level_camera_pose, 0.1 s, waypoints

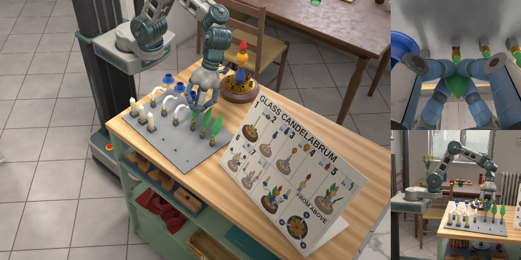R 4 927 1006, -26 94 -23, -2 -25 -97, 12, tips 0 -15 157, 15 0 157, 0 16 157, -15 0 158. Base. Camera 1042, 0 72 69, 100 0 0
R501732501474594477498475403012t500500500i500500500m500500500r500500500 B500500500

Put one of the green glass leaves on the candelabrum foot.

R503725502474594477498475403000t500506497i492500496m500492496r511500495
